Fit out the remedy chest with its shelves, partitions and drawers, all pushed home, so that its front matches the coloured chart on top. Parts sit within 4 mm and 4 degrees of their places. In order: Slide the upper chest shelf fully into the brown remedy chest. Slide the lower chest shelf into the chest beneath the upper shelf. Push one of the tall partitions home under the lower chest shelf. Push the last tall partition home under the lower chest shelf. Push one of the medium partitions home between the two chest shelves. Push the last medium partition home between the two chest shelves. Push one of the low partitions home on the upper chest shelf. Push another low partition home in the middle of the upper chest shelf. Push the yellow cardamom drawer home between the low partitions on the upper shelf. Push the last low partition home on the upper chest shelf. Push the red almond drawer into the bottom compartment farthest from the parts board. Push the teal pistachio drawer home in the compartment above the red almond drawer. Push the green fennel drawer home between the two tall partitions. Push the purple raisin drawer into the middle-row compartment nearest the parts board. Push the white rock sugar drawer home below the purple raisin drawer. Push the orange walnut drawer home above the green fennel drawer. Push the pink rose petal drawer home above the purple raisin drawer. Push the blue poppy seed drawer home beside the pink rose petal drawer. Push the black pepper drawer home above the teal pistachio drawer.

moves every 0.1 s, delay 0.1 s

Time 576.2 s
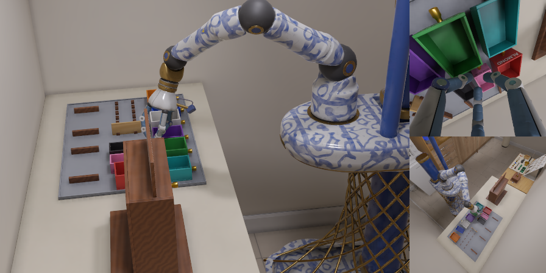C530 R445742675472593477447465423024t500480647i517510647m483510646e521643650

R472506557517469504500
R472505556517470504500
R473505554517471504500
R476504547515474504500
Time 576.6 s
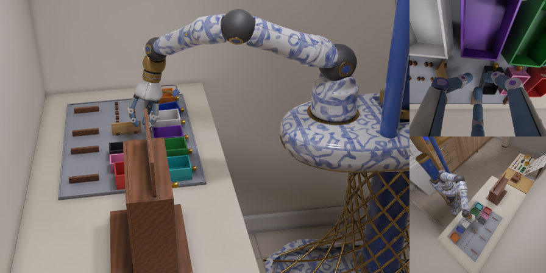C530 R433745701476597490490488401024t500480647i517510647m483510646e511655664

R481503537512479503500
R487505524508487503500
R493507513505493502500
R497505504
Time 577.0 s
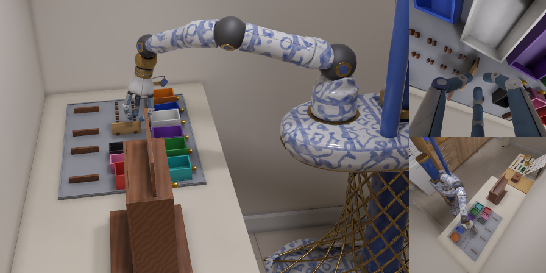C530 R428747713476597498514501401024t500480647i517510647m483510646e507661671

hold
hold
R500499500
R499500500
R498503501499500500500
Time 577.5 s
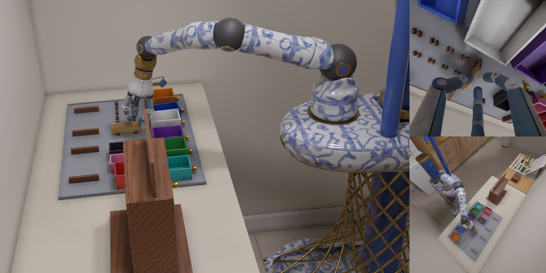C530 R428747713475597498514502401024t500480647i517510647m483510646e507662671

R498507501
R498508501
R499508500t500503500i497498500m502499500
R500509500t500505500i495497500m504498500
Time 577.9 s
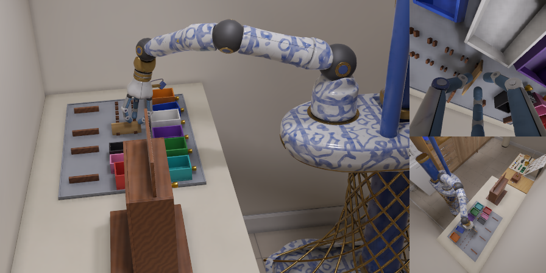C530 R427750714476597497514501401024t500481647i517510647m483510646e506664673

R500508501500500501500t500505500
R500505501t500505500i495497500m504497500
R501502500t500505500i495497500m504497500
Rt500505500i495497500m504497500
